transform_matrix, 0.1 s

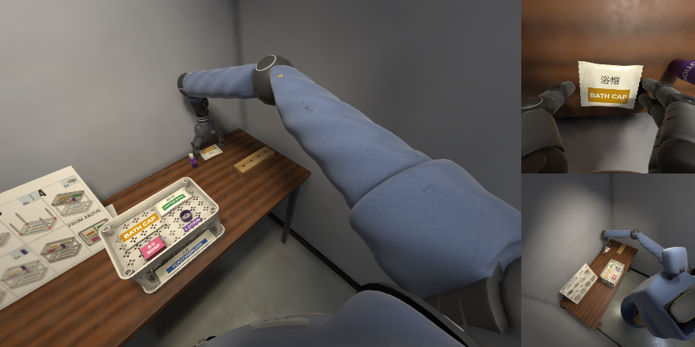R 998 21 27, 0 1 -100, -38 92 1, 115, tips 0 -69 177, 15 68 178, -15 68 178. Base. Head -15 47. Camera 137 -23 709, 66 -18 -73, -27 -96 0
matrix: -0.923 -0.385 0.003 0.998 -0.385 0.923 0.010 0.021 -0.007 0.008 -1.000 0.027; gripper: 0.115; thumb: 0.000 -0.069 0.177; index: 0.015 0.068 0.178; middle: -0.015 0.068 0.178
base: 0.000 0.000 0.000
head: -0.269 0.813

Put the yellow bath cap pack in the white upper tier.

matrix: -0.923 -0.385 0.007 0.998 -0.385 0.923 0.005 0.021 -0.008 0.002 -1.000 0.022; gripper: 0.109; thumb: 0.000 -0.068 0.177; index: 0.015 0.063 0.178; middle: -0.015 0.063 0.178
head: -0.268 0.814
